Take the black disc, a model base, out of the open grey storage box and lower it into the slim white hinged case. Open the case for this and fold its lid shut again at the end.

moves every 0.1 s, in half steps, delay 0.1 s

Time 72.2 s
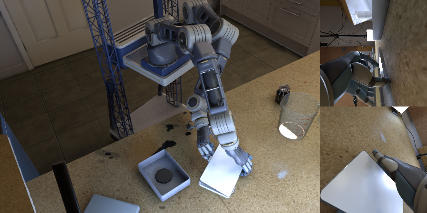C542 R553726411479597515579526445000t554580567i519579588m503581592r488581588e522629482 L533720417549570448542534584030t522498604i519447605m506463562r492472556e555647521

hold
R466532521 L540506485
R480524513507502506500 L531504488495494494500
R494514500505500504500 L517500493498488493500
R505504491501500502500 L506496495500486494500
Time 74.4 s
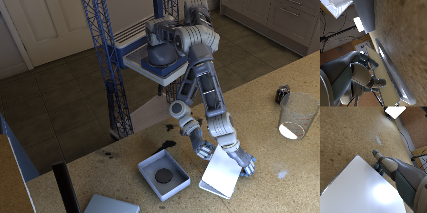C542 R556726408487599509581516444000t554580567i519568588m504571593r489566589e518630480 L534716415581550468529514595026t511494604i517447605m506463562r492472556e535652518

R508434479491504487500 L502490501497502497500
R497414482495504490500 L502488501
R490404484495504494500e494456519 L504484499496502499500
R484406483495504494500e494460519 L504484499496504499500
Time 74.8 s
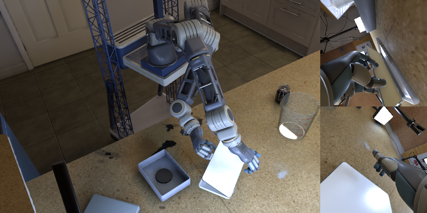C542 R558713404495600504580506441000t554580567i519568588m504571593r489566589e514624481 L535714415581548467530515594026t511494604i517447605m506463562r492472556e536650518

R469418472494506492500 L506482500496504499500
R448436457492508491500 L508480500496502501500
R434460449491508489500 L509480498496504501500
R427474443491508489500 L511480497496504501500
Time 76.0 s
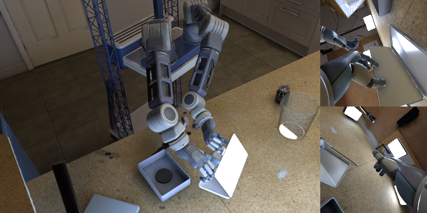C542 R515691381510599491574487434000t554580567i519568588m504571593r489566589e486623477 L544702411577546456538523590026t511494604i517447605m506463562r492472556e545641520

R406506528504492507500 L526484497
R407506526506492508500 L526484497
R407506526506492508500 L523488499
R407506526506492508500 L520490498e518502503
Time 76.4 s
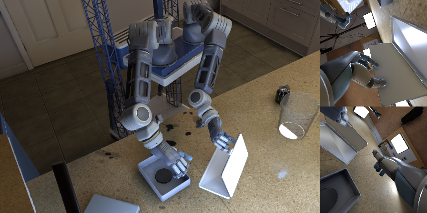C542 R494693386505600495579493439000t554580567i519568588m504571593r489566589e476621478 L550699410577546455539522590026t511494604i517447605m506463562r492472556e547639521

R406506528507490506500 L520492498
R408506527507490506500e468516501 L521494498
R413506526504492507500 L520492498
R424510523504494507500 L520492498
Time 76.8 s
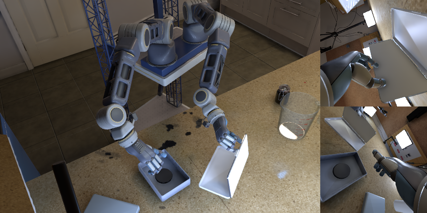C542 R473695392500600500583500444000t554580567i519568588m504571593r489566589e467623479 L554698409577546455539522590026t511494604i517447605m506463562r492472556e551639521

R438520519505494506500 L517494499
R456532514 L517496499
R476536510 L515496498
R493534504 L513498500
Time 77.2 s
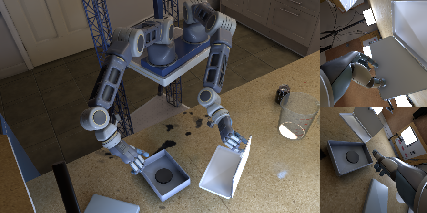C542 R459700396496600503585505448000t554580567i519568588m504571593r489566589e461627479 L558697408577546455539522590026t511494604i517447605m506463562r492472556e552640521

R501520502
R501506502 L503496503
L499496502
R499496502
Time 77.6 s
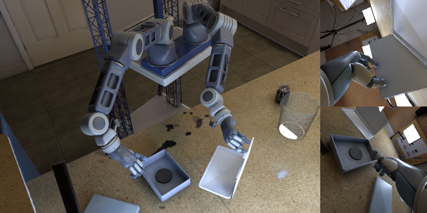C542 R459705396496600503585505448000t554580567i519568588m504571593r489566589e460630478 L560697408577546455539522590026t511494604i517447605m506463562r492472556e553640521

L499498504
R501498502 L488494519501500502500
R503498505 L472490538502498507500
R505498506 L457488554503496511500
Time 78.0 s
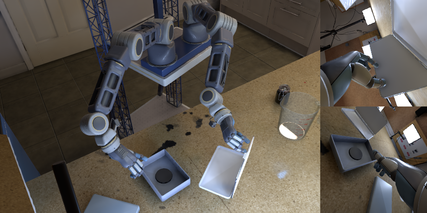C542 R459705396496600503585505448000t554580567i519568588m504571593r489566589e460630478 L559697409577547456539522590026t511494604i517447605m506463562r492472556e553638522

R505498506 L445488565504496516500
R505500506 L439492557508494523500e500458515
R505500506 L440500540510490528500e496478507
R505500506 L441506522512490531500
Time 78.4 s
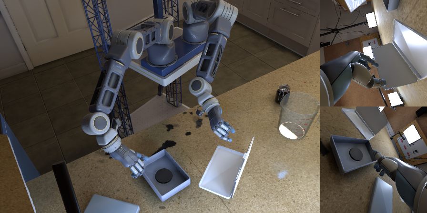C542 R459705397496600503585505448000t554580567i519568588m504571593r489566589e461629479 L548695421571557460533523592026t511494604i517447605m506463562r492472556e553628525

R505500506 L445510511511490533500
R507500506 L448512505511490533500
R507500506 L449512503511490533500
R505500506 L449512502509490532500
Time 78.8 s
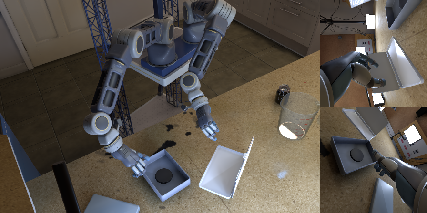C542 R461706397496600503585505448000t554580567i519568588m504571593r489566589e461627479 L535698424558576471520521596026t511494604i517447605m506463562r492472556e550627525

R504500507 L451512502509490532500
R504498507 L449510502512490531500
R505498506499498502500 L448506501512490531500
R505500504 L444504500509490532500
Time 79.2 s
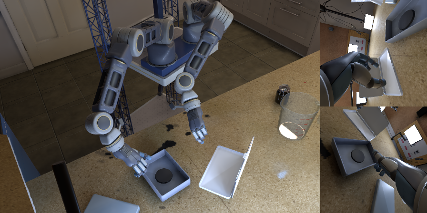C542 R462706398496600503585505448000t554580567i519568588m504571593r489566589e461626479 L523702425540590482508517598026t511494604i517447605m506463562r492472556e548631523

R505500506500500500500 L444502498509490532500
R504500507 L443500495510490530500
L445500496510492530500
R503498505 L449502497508492528500
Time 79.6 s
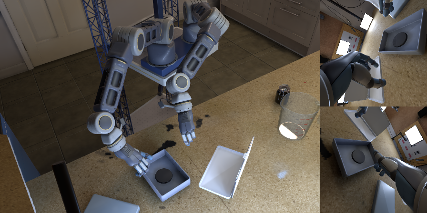C542 R463707399495600503585505448000t554580567i519568588m504571593r489566589e462625479 L510703424518598492497509600026t511494604i517447605m506463562r492472556e543636521

R505498506 L452506494508492523500
R505500506 L459518492506496516500
L469526491
R503498503 L483520493
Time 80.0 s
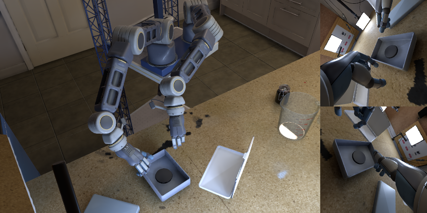C542 R463707400495600503585505448000t554580567i519568588m504571593r489566589e462625480 L499706422501600498491502600026t511494604i517447605m506463562r492472556e538643519

hold
L501498502
hold
hold
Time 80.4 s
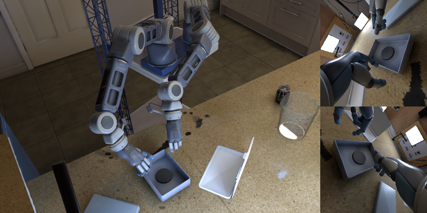C542 R464708400495600503585505448000t554580567i519568588m504571593r489566589e463625480 L497709421500600498491502600026t511494604i517447605m506463562r492472556e535646518

Lt508495501i500492501m500500503
Lt532480498i501474501m499496521r500499512
Lt547459486i503449490m497464542r498481537
Lt541443471i505442477m494420529r495434541
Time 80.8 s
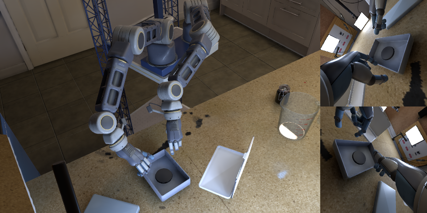C542 R464708400495600503585505448000t554580567i519568588m504571593r489566589e462625480 L497709421501600498491502600025t529485605i518432607m506463574r492473563e535646518

Lt510437461i504457476m496417507r494409515
Lt490452468i502479483m502439483r495424492
Lt488474481i500496496m504483490r499470487
Lt495493494i500503503r500497497
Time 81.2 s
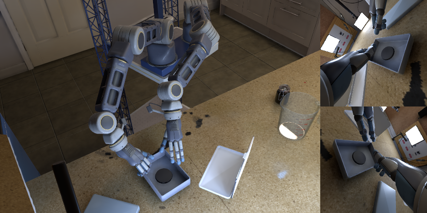C542 R464708400495600503585505448000t554580567i519568588m504571593r489566589e462625480 L497709421501600498491502600027t554419566i522381583m501377592r486385589e535646518

Lt496504507i502508507m502530515r501517510
Lt491511513i502517513m501573503r503555509
Lt483516515i502520514m501584468r505580480
Lt481514509i501516510m501560452r505566454
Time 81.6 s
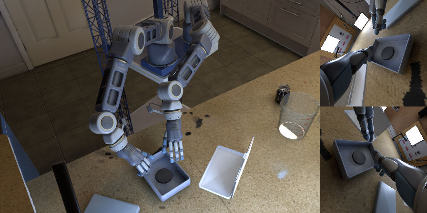C542 R464708400495600503585505448000t554580567i519568588m504571593r489566589e462625480 L497709421501600498491502600000t545421573i524392593m504427605r488419602e535646518

Lt485510505r503531451
Lt493503501i500506503
Lt497502500m500500494
Lt502500498m500499496r500499497
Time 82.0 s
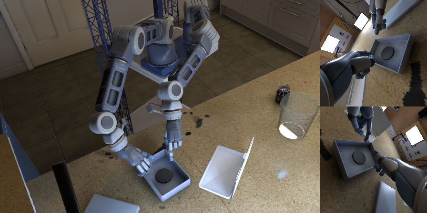C542 R464708400495600503585505448000t554580567i519568588m504571593r489566589e462625480 L497709421501600498491502600000t528432579i524406601m504467558r492469551e535646518

Lt503498494
Lt499498495r500500499
Lt494498496m500500499
hold
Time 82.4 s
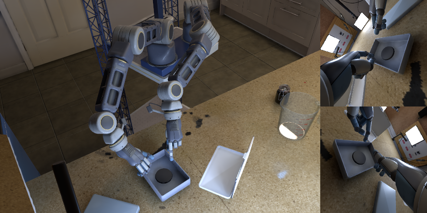C542 R464708400495600503585505448000t554580567i519568588m504571593r489566589e462625480 L497709421501600498491502600000t529431574i524407602m504466554r492468550e535646518

Lt494499499
hold
hold
hold
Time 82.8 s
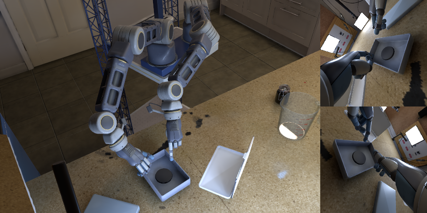C542 R464708400495600503585505448000t554580567i519568588m504571593r489566589e462625480 L497709421501600498491502600000t522430573i524407602m504466554r492468549e535646518

hold
Ri500501501
Rt498501499i500511506m500505503r500502501
Rt496504498i502531506m500523508r500513506
Rt495505497i503545496m500541504r498534506
Rt494505497i503538490m500550490r497547496
Ri502523487r497539490
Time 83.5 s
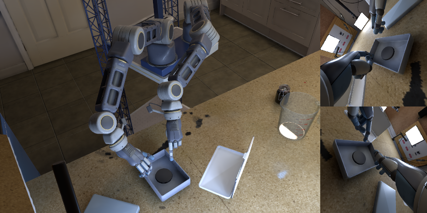C542 R464708400495600503585505448000t552583565i521596595m504592601r488579595e462625480 L497709421501600498491502600000t522430573i524407602m504466554r492468549e535646518

Rt497502499i500510492r498524487
Rt498501501i500503498
Rt499497504i501497504m500487510r500499501
Rt497491510i502487512m500445518r502465518
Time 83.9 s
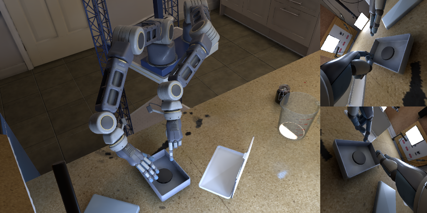C542 R464708400495600503585505448025t547586563i522620582m504627588r485620584e462625480 L497709421501600498491502600000t522430573i524407602m504466554r492468549e535646518

Rt491486513i502477517m500412493r505423505
Rt482483514i501481513m501422457r506417468
Rt481490507r505445451
Rt486495502
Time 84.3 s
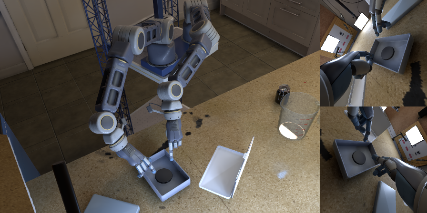C542 R464708400495600503585505448000t542572578i524600598m504543588r490548592e462625480 L497709421501600498491502600000t522430573i524407602m504466554r492468549e535646518

Rt494496496i500495503
Rt501494497m500501495r500500495
Rt508498496i500496502r500500497
Rt503501494
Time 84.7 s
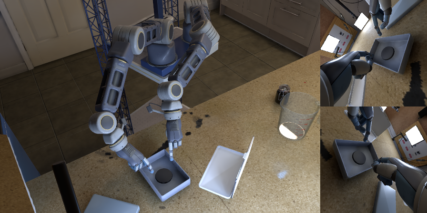C542 R464708400495600503585505448000t528569579i524594602m505533556r492531552e462625480 L497709421501600498491502600000t522430573i524407602m504466554r492468549e535646518

Rt498502495
Rt492502497
Rt493501499
Rt494501499
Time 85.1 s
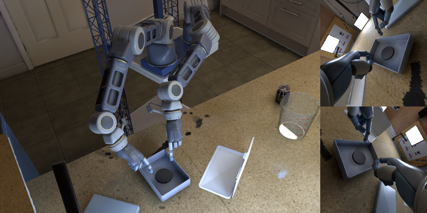C542 R464708400495600503585505448000t528570574i524592602m505534554r492531550e462625480 L497709421501600498491502600000t522430573i524407602m504466554r492468549e535646518

hold
hold
hold
hold
R503516505500502500500 L500516500
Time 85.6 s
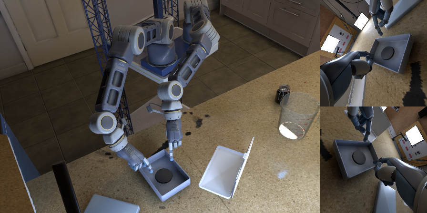C542 R464708400495600503585505448000t522570574i524592602m505534554r492531550e462625480 L497709421501600498491502600000t522430573i524407602m504466554r492468549e535646518

R506534508 L499536498
R508546509500502500500 L499546498499502502500
R504550507 L501546498
R501544504 L500544500
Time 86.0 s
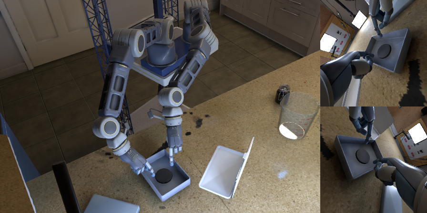C542 R465716401495600503585506447000t522570574i524592602m505534554r492531550e462627479 L497717420500600498491502600000t522430573i524407602m504466554r492468549e534651518

R501536502 L497536503
R501526502 L499526504
R501520502 L501520502
R501514502t500499501 L501518504t500502502
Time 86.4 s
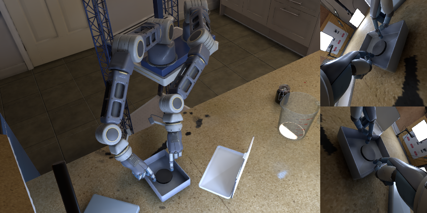C542 R465723401495600503585505447000t522572572i524592602m505534554r492531550e461632477 L496723420499600497492503600000t522428571i524407602m504466554r492468549e533656517

R501512504t501496502 Lt502505503
Rt501493503 Lt501508504
Rt500490506 Lt499511506
R500508506502500501500t499489507 L500512506t498511507
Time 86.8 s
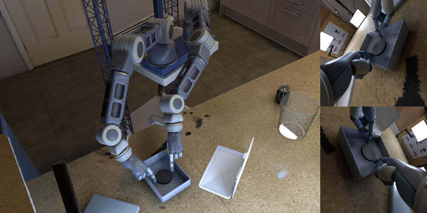C542 R465723400496600502585505447000t523571569i524593602m505534554r492531550e461633477 L497723420499600497491503600000t523429568i524406602m504466554r492468549e533656517

R499494504t498489506 L499498504t498511508
R498482499t498492505 L502486501
R498482499t500497502 L502486501t500505507
Rt501505498 Lt502497501
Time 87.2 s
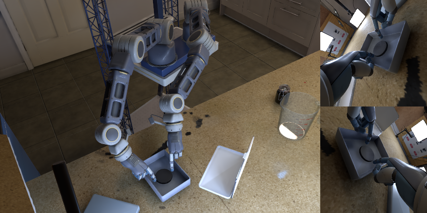C542 R465721400496600503584505447000t521561573i524592602m505534554r492531550e461632477 L497722419500600498492502600000t521439573i524407602m504466554r492468549e532656517

R501494502t500508498 Lt501492498
Rt499508499 Lt499491497
Rt498506500 Lt497493499
Rt499503501
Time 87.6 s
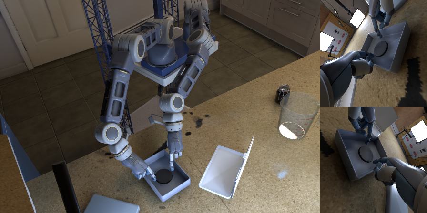C542 R466721400496600503585505447000t521568572i524592602m505534554r492531550e462631477 L497722419500600498492502600000t522432573i524407602m504466554r492468549e532656517

Lt506499501
Lt509500500
hold
Lt506500499
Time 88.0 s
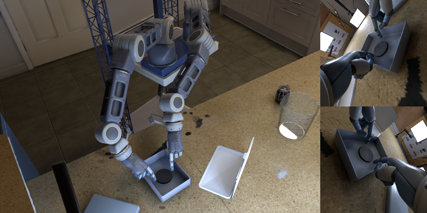C542 R466720400496600503585505447000t520570573i524592602m505534554r492531550e462631477 L497721419500600498492502600000t527430574i524407602m504466554r492468549e532656517

Lt504500499
Lt503500499
Lt502500499
Lt502500499
hold
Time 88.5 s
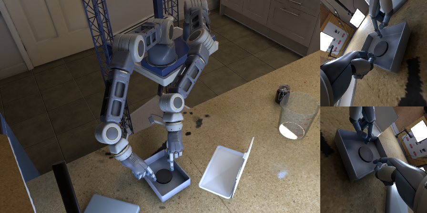C542 R466720400496600503585505447000t520570573i524592602m505534554r492531550e462631477 L497722419500600498492502600000t533430572i524407602m504466554r492468549e532656517

hold
Rt507499500
Rt509499500
hold
Rt506500499
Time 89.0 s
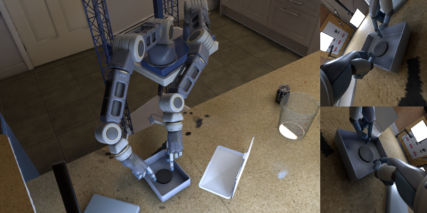C542 R466721400496600503585505447000t527570573i524592602m505534554r492531550e462631477 L497722419500600498492502600000t534430572i524407602m504466554r492468549e532656517

Rt504500499
hold
Rt502500499
hold
hold
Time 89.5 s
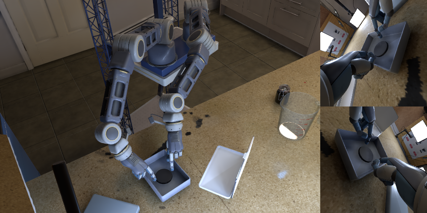C542 R466721400496600503585505447000t533569572i524592602m505534554r492531550e462631477 L497722419500600498492502600000t534430572i524407602m504466554r492468549e532656517

R501506504t501500500 L494506505500494500500
R502514507 L488514505500490500500
R500518506 L491516503500492500500
R501514504 L499514504
R501508502 L501510504
